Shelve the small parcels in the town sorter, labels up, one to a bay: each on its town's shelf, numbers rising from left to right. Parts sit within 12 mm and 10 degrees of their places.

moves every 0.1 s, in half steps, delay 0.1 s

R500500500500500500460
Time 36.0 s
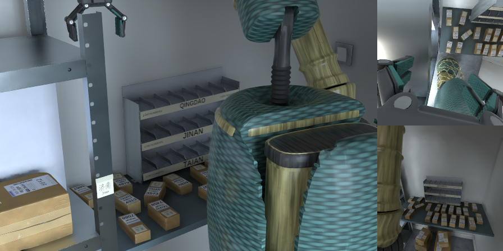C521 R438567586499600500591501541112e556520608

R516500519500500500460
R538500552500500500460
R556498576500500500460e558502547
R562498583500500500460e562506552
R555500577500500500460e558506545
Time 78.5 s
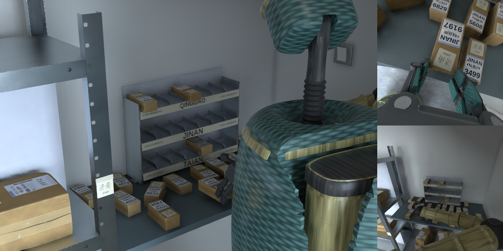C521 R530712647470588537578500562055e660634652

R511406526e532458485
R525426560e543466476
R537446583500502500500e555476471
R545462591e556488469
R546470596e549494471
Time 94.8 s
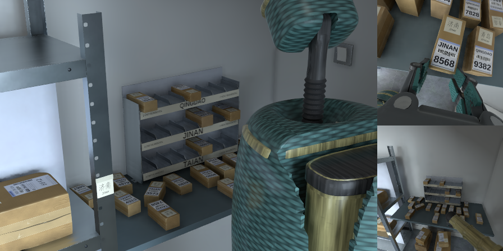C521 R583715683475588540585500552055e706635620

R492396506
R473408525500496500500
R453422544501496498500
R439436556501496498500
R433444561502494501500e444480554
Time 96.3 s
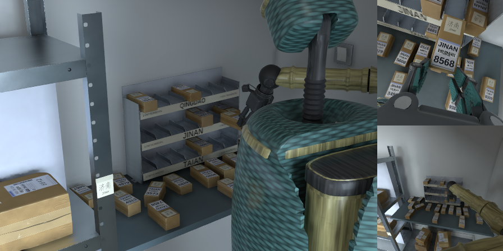C521 R554673711473588538581500559055e679619642

R494500505
R473504534e469506520
R451510564500498500500e439504536
R437514581e422504543
R437512583
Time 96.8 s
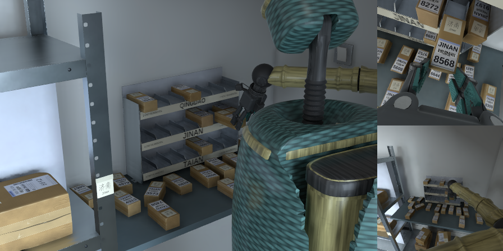C521 R547675721472589537580500560055e672620646

R448508568
R461504551
R475504532
R486506517e483512507
R496504507e493510504
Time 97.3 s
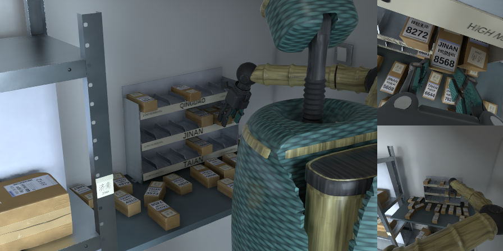C521 R536677736472589537580500560055e655619654

hold
hold
hold
R498500499498500499510
R498500499498500499509
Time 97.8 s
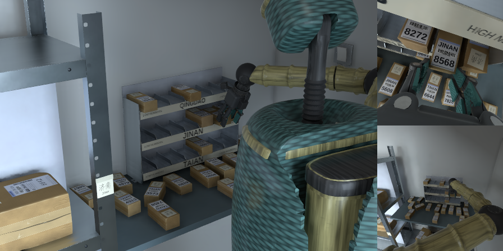C521 R535678737472588538580500560055e654621654

hold
hold
R509498484
R527496460
R545494470502500501500
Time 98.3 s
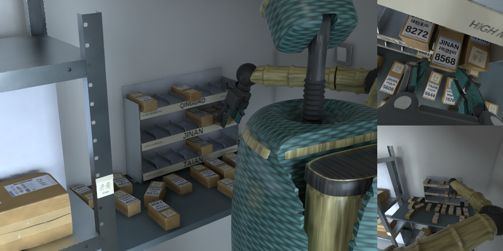C521 R537678734472589537580500560064e655620654

R553496512e538508485
R537502543e512510495
R506510550e483506507
R484508537e471508514
R480500523e476502509
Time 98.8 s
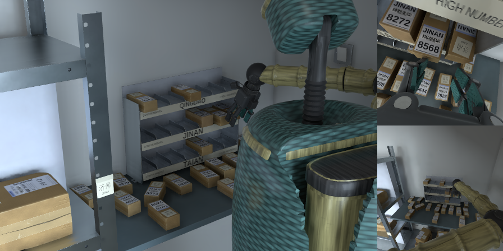C521 R544679740472588537580500560064e661621651

R488498513e486498504
hold
hold
hold
hold
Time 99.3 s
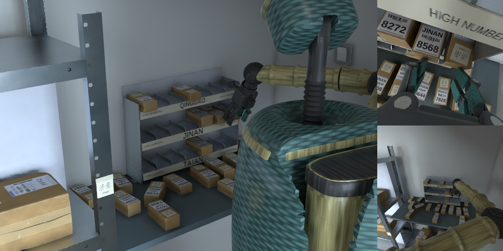C521 R543679743472588538580500560064e657622653

hold
R521486471500502500510
R544476445
R564484434e581500462
R572506436500502500500e584512459
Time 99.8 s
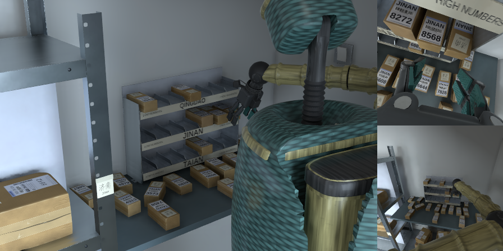C521 R549676735472588539581500559074e664620650

R576530442e583520456
R575538446498502499500
R577540446
R577540446498502499500
R575540448498504499500
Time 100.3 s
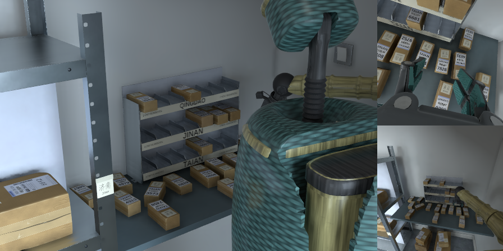C521 R570684720473588539582500557074e686624638

R574542450e570524442
R575540452500502500500e564526442
R574540452e563520438
R564532457500502500500e553514445
R554530462498504499500
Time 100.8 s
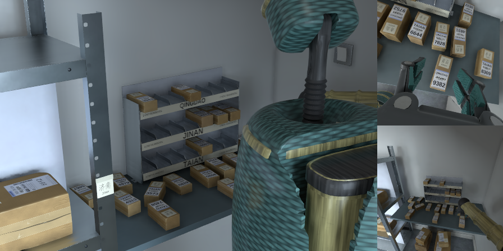C521 R589695708474588540583500555074e705629621

R542522471
R532518477
R519510487
hold
hold
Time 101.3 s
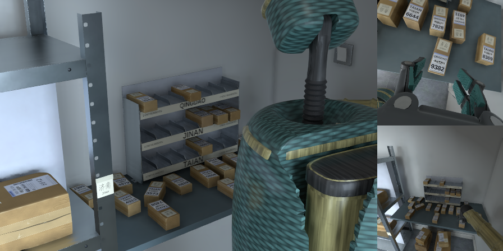C521 R600701701475588540584500554074e713632612

hold
R499540491
R498578485
R499580489
R499560496502502501500
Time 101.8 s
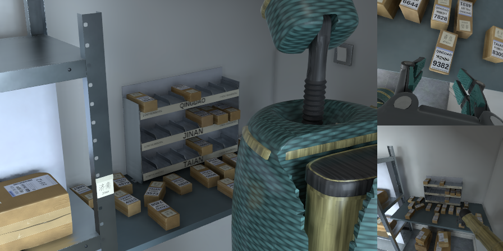C521 R600709699475588539584500554074e713633612

R499540497
R499524497500500500500
hold
R501502498
hold
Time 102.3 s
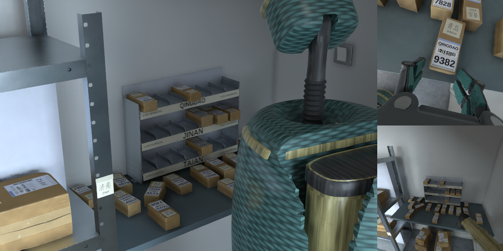C521 R600720699475588540585500553074e712635614

hold
R498500499500500500460
R498500499500500500460
R498498499500500500460
R500498500500500500460
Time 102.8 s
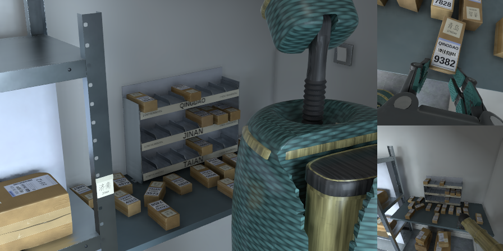C521 R600720699475588540585500553053e712635614

R500492500500500500490
R498456499500500500490
R498416499500500500490
R498394499
R494390500502498501500
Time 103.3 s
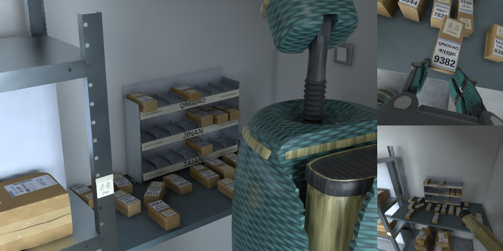C521 R600708699475588540585500553053e713633612

R477396507e496488507
R458400514500498500500e477484528
R440410519501496498500e461478546
R429414520e455472551
R425420519500498500500e447470555
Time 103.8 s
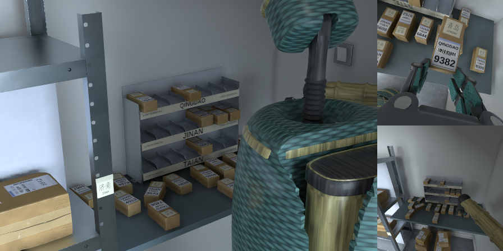C521 R590681702474588539583500555053e710628616

R426418523500496500500e446474554
R424420523e444472552
R424422523502498501500e441464549
R425420521502498501500e440460544
R427422519e436460543
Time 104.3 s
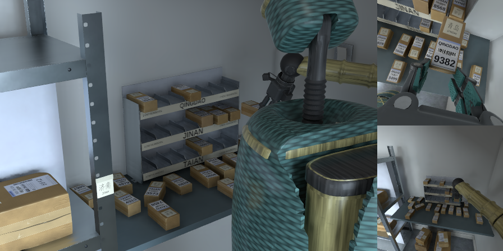C521 R570659708473589538582500557053e694620631

R433430519502498501500e443468537
R442438518502496501500e449472530
R454452513e459478523
R465462510
R480480502
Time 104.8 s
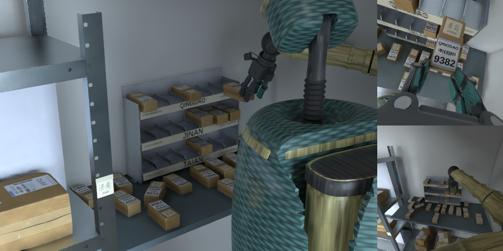C521 R555644712473589538581500559053e678611641

R494492500
hold
R501498498
R495500503
R473506534
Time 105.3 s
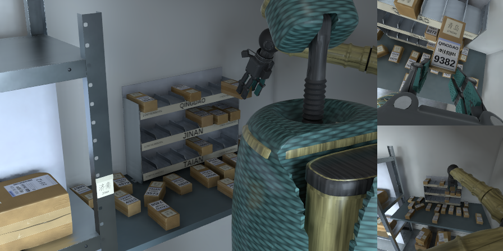C521 R553641713472588538581500559053e676609642

R450512566e439502534
R437512583
R437510583
R447504569503500503500e430500531
R456502555e442506524
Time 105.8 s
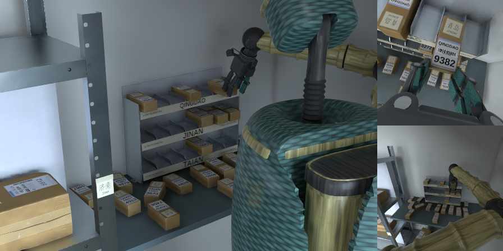C521 R539644732473589537580500559053e660608650

R464504548504500501500e450504518
R471506539e458500514
R482504524e474500509
R491502510e488502505
hold
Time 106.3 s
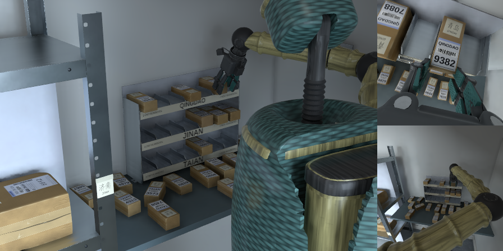C521 R531646742472588538580500559053e647609655

hold
hold
R498500499500500500521
hold
hold
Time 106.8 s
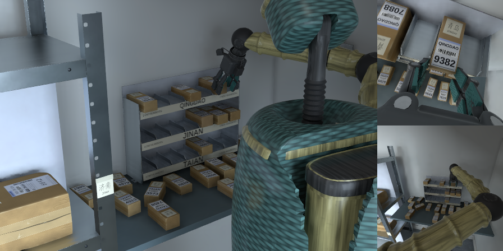C521 R531646742472588538580500559060e647609655

hold
R504498495
R523486472
R549478450e563496478
R574496456500502500500e580510472
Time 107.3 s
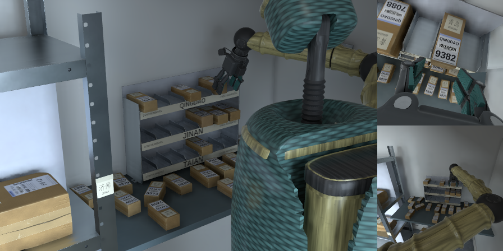C521 R534644739472588538580500559074e650608654

R589528477e580524472
R589552496498502499500
R587558504498502499500
R585556503498502499500
R585558503498502499500e562532469
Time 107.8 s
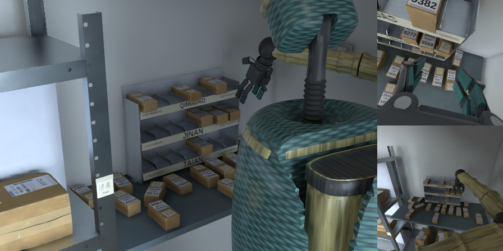C521 R555653735472588539581500558074e671614646

R584560505500504500500e560536468
R586562508e556528467
R584558507500502500500e549526469
R582556504e547530469
R582558504500502500500
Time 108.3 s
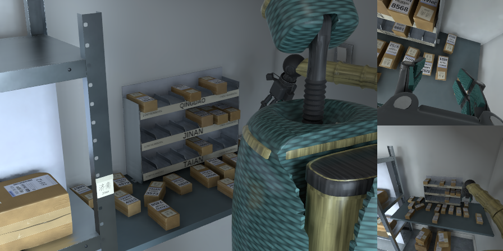C521 R582671737473588539583500556074e687622637

R584560505500504500500
R584558507
R584558507501502498500
R584558505
R580556504500504500500
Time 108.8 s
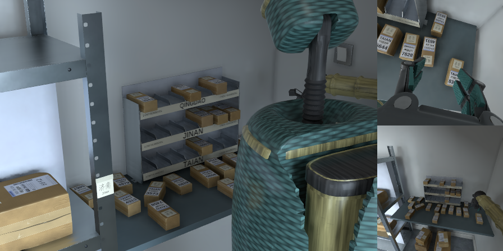C521 R605688739475588540584500554074e699628628

R574550504e529522473
R561544504
R549534505500502500500
R535524502
R521512500
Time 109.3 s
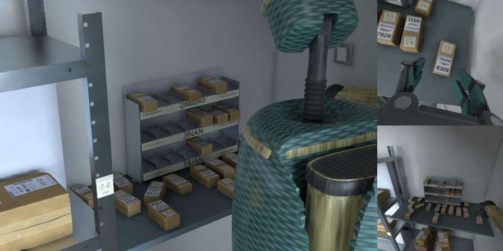C521 R623700741475588540585500552074e706632621

hold
hold
hold
hold
hold
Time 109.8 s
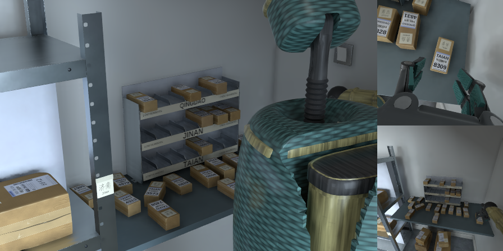C521 R625702741475588540585500552074e706632620

R494498498
hold
hold
R501498498
hold
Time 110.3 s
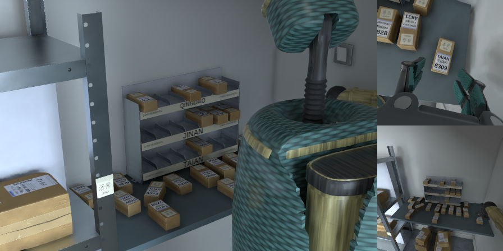C521 R624701741475588540585500552074e706632620

R502506501
R503544503
R503578503
R501580503
R500562500
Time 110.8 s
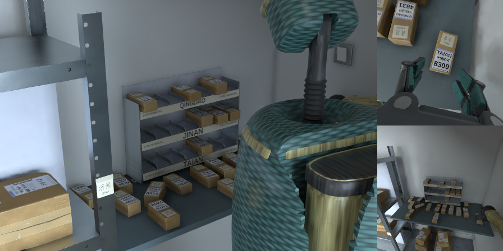C521 R625713741475588540585500552074e705634622

R499538497
R499522497
R499510497
hold
hold
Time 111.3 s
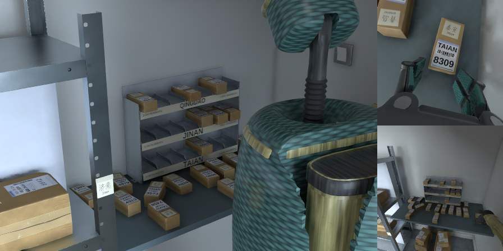C521 R625721742475588540585500552074e703636623

hold
hold
hold
R500500500
R502500501
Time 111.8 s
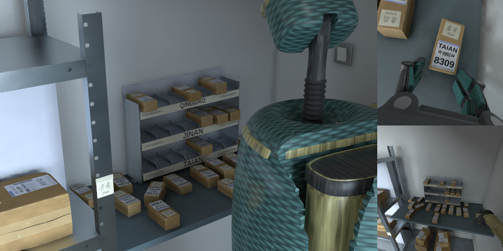C521 R625721741475588540585500552074e704636623

hold
hold
hold
R498498499500500500460
R498498499500500500460
R499498497500500500460
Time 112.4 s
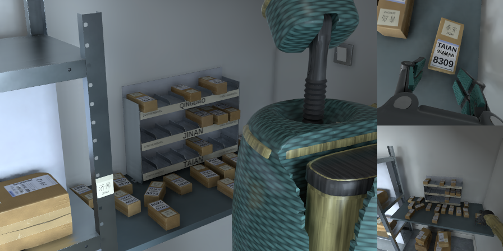C521 R625721742475588540585500552073e703636623

R499498497500500500460
R498492499502500501490
R498460499502500501490e506498494
R496428499500498500490e512492487
R478418491
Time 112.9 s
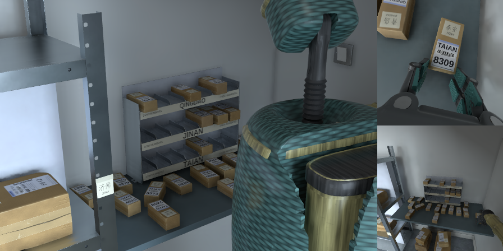C521 R625718742475588541585500552057e704635622

R455428484
R427456478501498498500
R408482472501496498500
R401496469500496500500e472500529
R401502467500496500500e470504528
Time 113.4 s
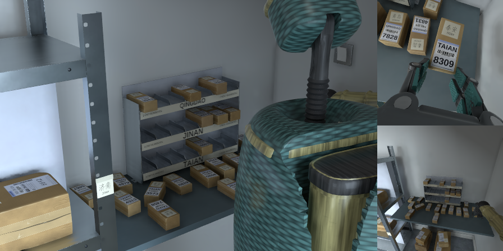C521 R611704737475588540584500554057e702632624

R403504468500494500500e470504529
R406502471
R408504472499496502500
R414504473499496502500
R424506474499496502500e464502529
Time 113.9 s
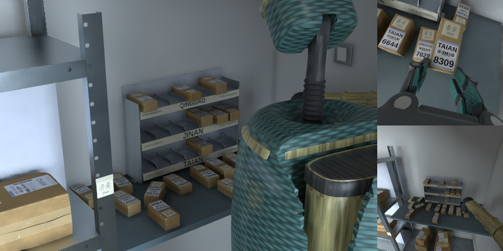C521 R584704729473588539582500557057e692632633

R432502477500496500500e467506525
R443500480
R457498485
R478500491
R492498498
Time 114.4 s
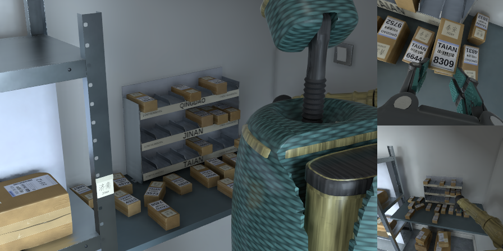C521 R567705723472588538581500559057e684632640

hold
hold
R475504534
R449512570e433506542
R435514587e413510551
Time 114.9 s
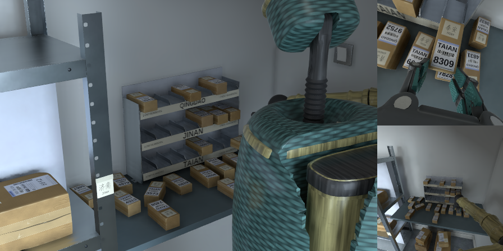C521 R563706728472588538581501559057e680632642

R439510584e413512544
R450504568
R461504553
R469502541
R474504532
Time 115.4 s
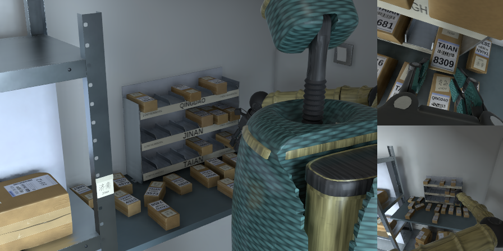C521 R549709747472589537581501559057e659634653

R483504520
R493504510
R497502503
hold
hold
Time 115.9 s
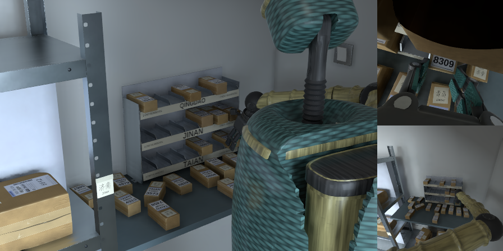C521 R546710751472588538581500559057e653634655

hold
R500498500500500500513
hold
hold
hold
R509492484e519504493
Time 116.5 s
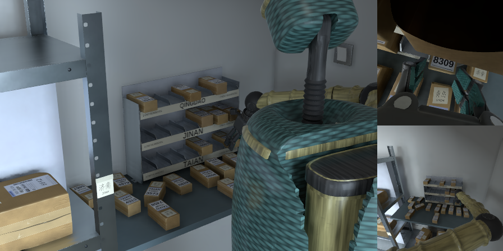C521 R546710752472588538581500559070e653634655

R529478461e550494482
R553470449500498500500e571486472
R570470455500496500500e580488464
R581480466498494499500
R587488476498494499500
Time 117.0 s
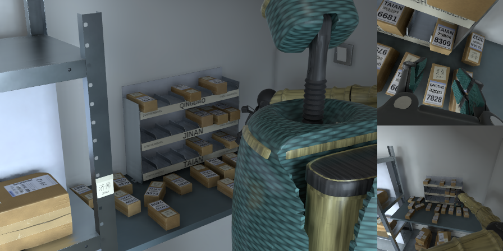C521 R559704742472588538580500560070e667632649

R589492482500496500500
R589492483500496500500e570504457
R580492485498494499500
R569494488
R555494492500498500500
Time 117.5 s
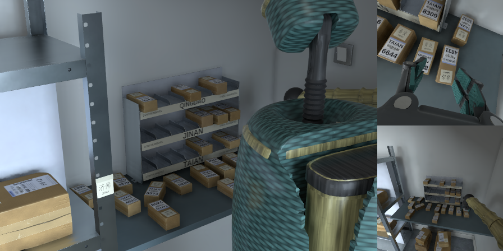C521 R582702737470588536577500564070e686632638

R544494493500498500500
R531496495
hold
hold
hold
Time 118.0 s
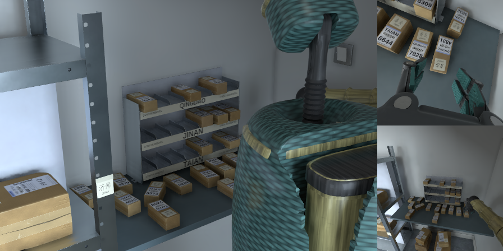C521 R591701736469588536576500565070e693631633

hold
R500540500500498500500
R501580503e492526506
R499584502e492528506
R500564500e492522506
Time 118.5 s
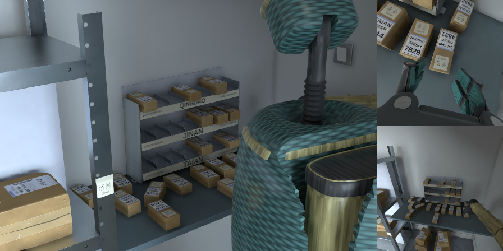C521 R591713737469588535575500566070e692634633

R499538497502500501500
R499524497
hold
hold
R501500498
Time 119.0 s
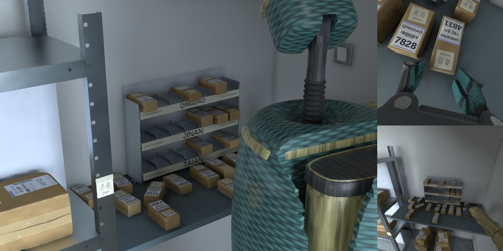C521 R591721737469588536575500566070e691637635

hold
hold
hold
R498498499500500500460
R498498499500500500460
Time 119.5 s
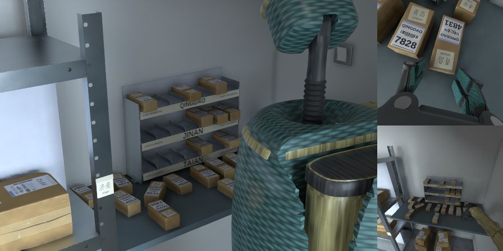C521 R591721737469588536575500566070e691637634

R498498499500500500460
R500498500500500500490
R500478500500500500490
R500438500500500500490
R499408497
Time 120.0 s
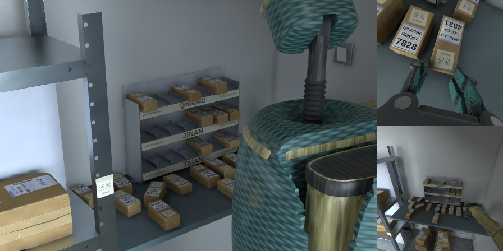C521 R591718737469588535575500566055e691637634

R497394497e511476493
R486400491e506482495
R469410480500502500500
R448424465
R431438453
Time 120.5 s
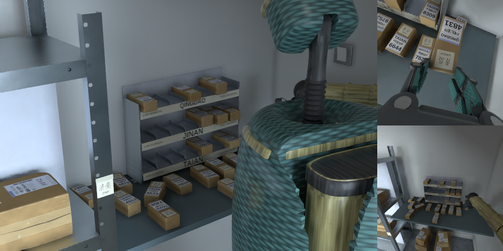C521 R587692734469588536576500565055e693630632

R422450447500502500500
R421456444e478486516
R423456445500502500500e476488518
R423458445e468482522
R420456446e463480524
